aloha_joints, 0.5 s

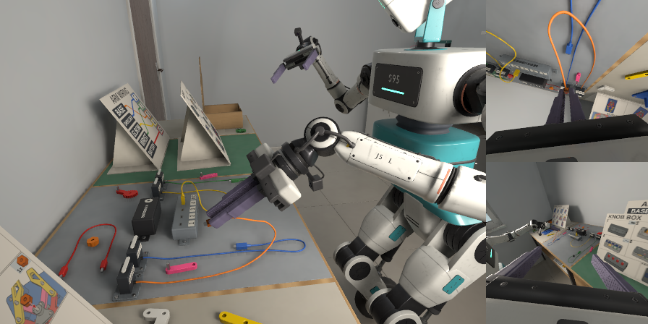R joints -15 58 68 117 -52 90 -6, 334 -352 302, 55 76 -33, 67 -65 -37, 128. L joints 56 49 -53 102 38 -62 -114, 667 253 96, 80 -9 -60, -14 93 -34, 12. Torso joints 267. Base. Camera 684 789 419, -13 -92 -36, -99 16 -4
[0.985, 0.855, -0.917, 1.782, 0.658, -1.078, -1.989, 0.09, -0.266, 1.010, 1.190, 2.047, -0.902, 1.571, -0.112, 1.00, 0.267, 0.000, 0.000, 0.000]

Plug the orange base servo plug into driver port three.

[1.016, 0.595, -0.747, 1.664, 0.631, -1.368, -1.289, 0.00, -0.266, 1.009, 1.190, 2.046, -0.902, 1.571, -0.112, 1.00, 0.267, 0.000, 0.000, 0.000]
